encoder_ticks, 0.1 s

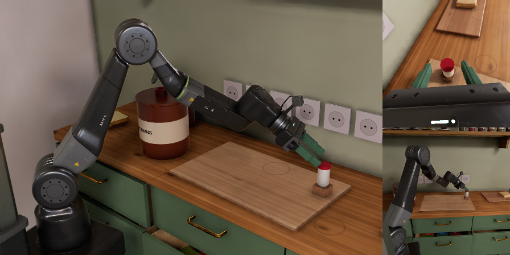R joints 46 41 82 -69 27 -91, 462 -585 121, 15 -77 -62, -98 -19 0, 63. Torso joints 421. Camera -688 -934 718, 77 50 -40, 53 -85 -4
2570,2513,2983,1261,2357,1014,63,421

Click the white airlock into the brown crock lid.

2582,2539,2974,1230,2342,1042,63,421
